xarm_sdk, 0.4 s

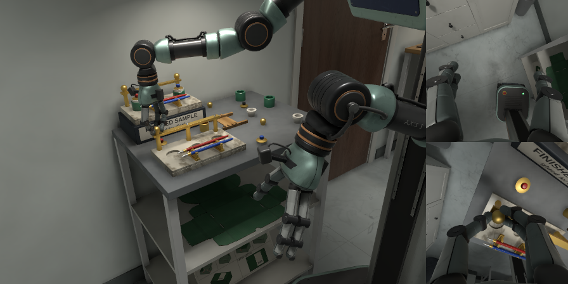R 635 -293 101, 0 0 -100, -59 -81 0, 13, tips 0 -15 145, 12 13 146, -12 16 146. L 432 241 141, 42 0 -91, 0 -100 0, 126, tips 0 75 145, 12 -74 147, -12 -74 147. Base. Camera 584 670 534, -12 -88 -46, -98 16 -6
right.set_servo_cartesian([635.3, -293.2, 101.4, -179.8, 0.0, -36.1])
right.set_gripper_position(85)
right.move_thumb(0.0, -15.4, 145.3)
right.move_index(11.5, 12.6, 145.9)
right.move_middle(-11.5, 16.0, 146.3)
left.set_servo_cartesian([432.1, 240.7, 141.2, 179.8, -24.8, 0.0])
left.set_gripper_position(850)
left.move_thumb(0.0, 75.1, 145.4)
left.move_index(11.5, -74.1, 146.5)
left.move_middle(-11.5, -74.1, 146.5)
base.move(0.0, 0.0, 0.0)

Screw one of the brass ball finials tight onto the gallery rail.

right.set_servo_cartesian([632.3, -292.7, 102.8, -179.9, 0.2, -36.2])
right.set_gripper_position(155)
right.move_thumb(0.0, -22.3, 145.4)
right.move_index(11.5, 20.3, 146.3)
right.move_middle(-11.5, 22.7, 146.4)
left.set_servo_cartesian([430.8, 240.9, 141.7, 179.8, -24.8, 0.0])
base.move(-0.1, 0.0, 0.0)
